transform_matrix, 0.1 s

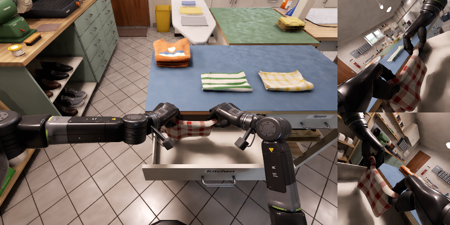R 490 -174 887, 33 26 -91, 72 55 43, 0, tips 18 41 123, 21 57 126, 4 54 124, -13 49 122, -27 51 109. L 492 -23 886, 34 -26 -91, -72 55 -42, 2, tips 19 -40 124, 22 -59 127, 4 -55 124, -13 -51 123, -28 -52 109. Base. Head 0 46. Camera 91 0 1386, 67 0 -74, 0 -100 0
right matrix: -0.614 0.715 0.333 0.490 0.789 0.554 0.264 -0.174 0.004 0.425 -0.905 0.887; gripper: 0.000; thumb: 0.018 0.041 0.123; index: 0.021 0.057 0.126; middle: 0.004 0.054 0.124; ring: -0.013 0.049 0.122; little: -0.027 0.051 0.109
left matrix: -0.611 -0.716 0.338 0.492 -0.792 0.554 -0.257 -0.023 -0.003 -0.424 -0.906 0.886; gripper: 0.002; thumb: 0.019 -0.040 0.124; index: 0.022 -0.059 0.127; middle: 0.004 -0.055 0.124; ring: -0.013 -0.051 0.123; little: -0.028 -0.052 0.109
base: 0.000 0.000 0.000
head: -0.001 0.799

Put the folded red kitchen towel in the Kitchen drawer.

right matrix: -0.614 0.679 0.402 0.502 0.789 0.530 0.311 -0.175 -0.002 0.508 -0.862 0.875; thumb: 0.017 0.054 0.118; index: 0.020 0.044 0.122; middle: 0.005 0.051 0.123
left matrix: -0.611 -0.680 0.406 0.503 -0.792 0.526 -0.311 -0.022 -0.002 -0.511 -0.859 0.873; gripper: 0.000; thumb: 0.017 -0.054 0.118; index: 0.020 -0.044 0.122; middle: 0.004 -0.053 0.124; ring: -0.012 -0.050 0.121
